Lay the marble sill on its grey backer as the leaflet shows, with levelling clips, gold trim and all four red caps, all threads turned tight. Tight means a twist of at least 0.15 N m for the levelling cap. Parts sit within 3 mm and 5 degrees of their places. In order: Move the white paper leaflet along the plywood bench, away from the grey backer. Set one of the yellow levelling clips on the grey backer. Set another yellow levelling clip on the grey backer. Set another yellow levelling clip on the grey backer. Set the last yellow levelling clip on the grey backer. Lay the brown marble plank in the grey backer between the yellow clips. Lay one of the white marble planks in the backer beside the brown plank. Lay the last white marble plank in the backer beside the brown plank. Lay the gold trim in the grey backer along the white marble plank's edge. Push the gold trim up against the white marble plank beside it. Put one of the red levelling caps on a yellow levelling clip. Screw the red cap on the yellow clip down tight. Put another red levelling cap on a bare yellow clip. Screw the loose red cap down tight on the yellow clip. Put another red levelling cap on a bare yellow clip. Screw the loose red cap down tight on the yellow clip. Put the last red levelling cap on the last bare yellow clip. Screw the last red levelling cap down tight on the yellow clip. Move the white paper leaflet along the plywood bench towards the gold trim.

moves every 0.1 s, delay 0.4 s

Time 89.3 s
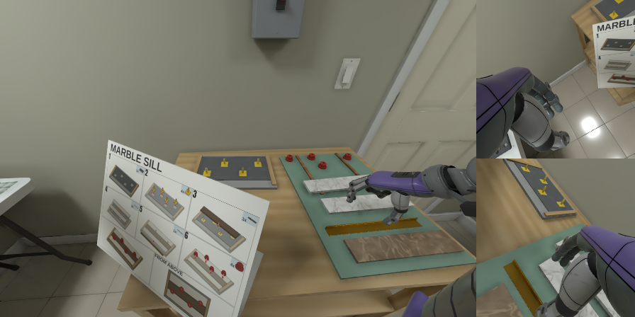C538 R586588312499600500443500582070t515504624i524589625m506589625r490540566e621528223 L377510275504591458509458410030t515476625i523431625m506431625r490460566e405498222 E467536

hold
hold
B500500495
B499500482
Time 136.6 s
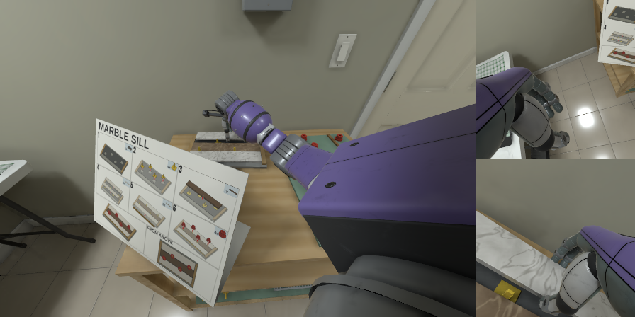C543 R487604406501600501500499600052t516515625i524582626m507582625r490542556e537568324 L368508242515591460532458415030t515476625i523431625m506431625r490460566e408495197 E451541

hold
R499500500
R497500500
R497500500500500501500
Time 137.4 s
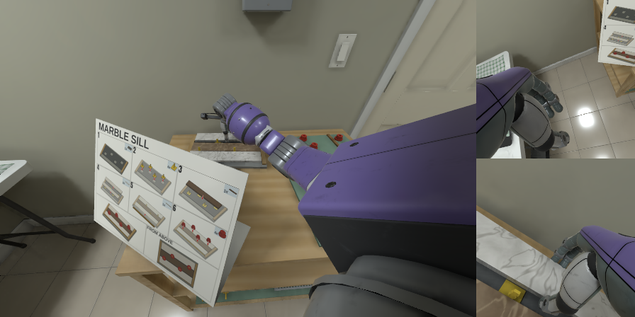C543 R486606406503600503499497600052t516515625i524582626m507582625r490542556e535568324 L368508242515591460532458415030t515476625i523431625m506431625r490460566e408495197 E451541

hold
hold
R501502500t501517497i499491499m499491498
R501500500500500500500t500501500i500500501m500499500
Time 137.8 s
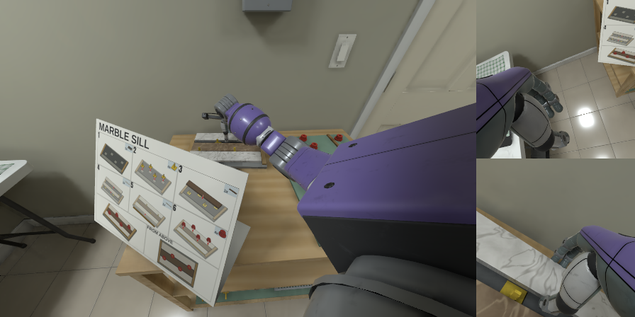C543 R486606406500600503499497600052t516516624i524582626m507582625r490542556e536569324 L368508242515591460532458415030t515476625i523431625m506431625r490460566e408495198 E451541

R500499502495500499500t500499500i500501500m500501500
R500497503490500499500t500498500i500501500m500501500
R499496503487500500500t500499500i500502500m500502500
R499496502486500500500t500498500i500503500m500503500
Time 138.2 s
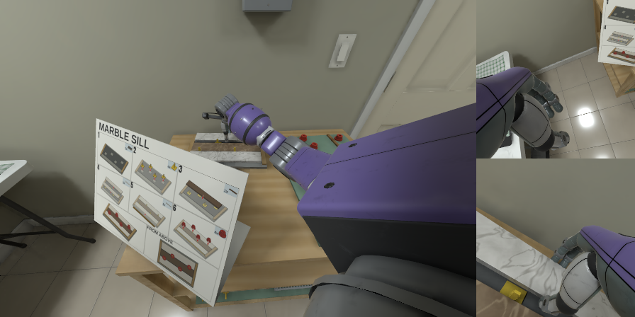C543 R486606406499600502499498600053t516515624i524583626m506583625r490542556e536569324 L368508242515591460532458415030t515476625i523431625m506431625r490460566e408495198 E451541

R500497499491500500500t500495500i500503500r500499502
R500499495t499495500i500501500m500501500r500499505
R501500493t499497500i500499500m500498500r500498506
R500500493r500499505
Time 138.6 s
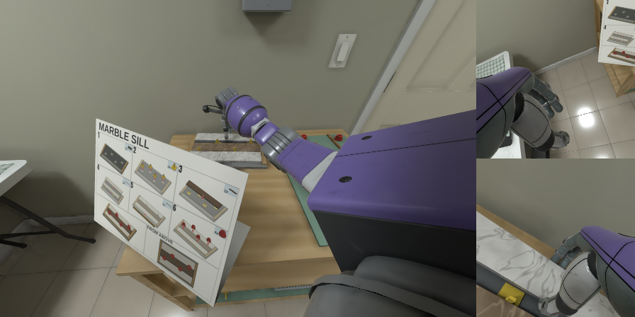C543 R486605406500599486500514599057t516513625i524585626m507585625r490542556e530563326 L368508242515591460532458415030t515476625i523431625m506431625r490460566e408495198 E451541

R500500493i499496499m500496500
R501501493i499496499m500496500
R509500497m500495500
R519500500i499496500
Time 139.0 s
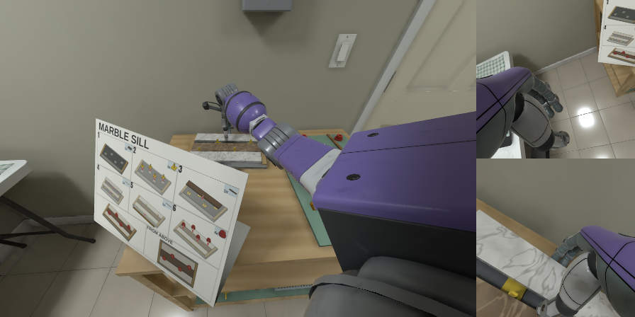C543 R486604404500598482500518598065t515508625i525588626m507588625r490540561e528561327 L368508242515591460532458415030t515476625i523431625m506431625r490460566e408495197 E451541

R524500501m499496499
R522500499i500499500
R513499497i501501500
R505500495
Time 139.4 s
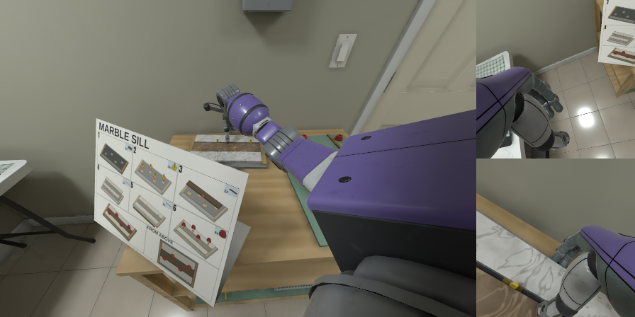C543 R489604403500598482500518598062t515508625i524585625m507585626r490540563e531563326 L368508242515591460532458415030t515476625i523431625m506431625r490460566e408495198 E451541

R501500496i500501501m500499500
R500500498
hold
hold
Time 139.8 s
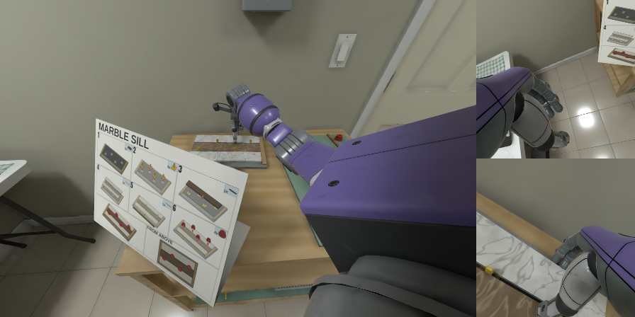C543 R496604402500598482500518598061t515508625i524585625m506584625r490540563e538565326 L368508242515591460532458415030t515476625i523431625m506431625r490460566e408495198 E451541

R500492501499500500500
R501483502
R500476495500496500500
R498476484501491500500t500501500i500498499m500501500r500500501
R496482468503483500500r500500502
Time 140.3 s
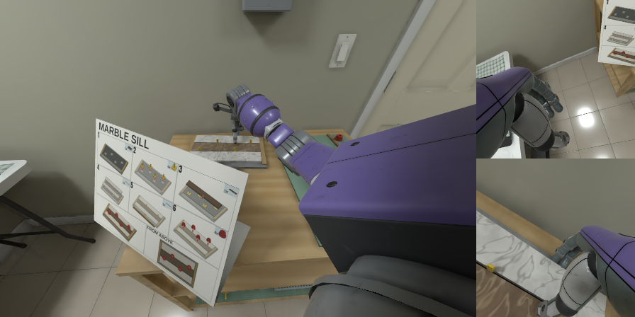C543 R496604402500598482500518598063t515508625i524586626m506585625r490540563e539565326 L368508242515591460532458415030t515476625i523431625m506431625r490460566e408495198 E451541

R494489453503475501500r500500502
R494492445503471501500r500500502e545510485
R494492442503469502500i500501500
R493493441503469503500
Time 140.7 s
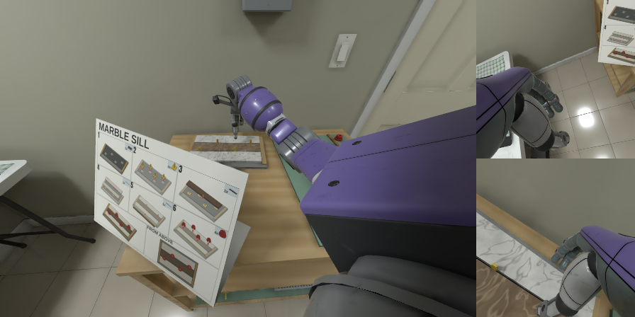C543 R496596399502598482493518598061t515508625i524585626m506583625r490540563e542564327 L368508242515591460532458415030t515476625i523431625m506431625r490460566e408495198 E451541

R493493441503469503500
R493492442502469503500
R494492442502469503500
R494493444501470504500
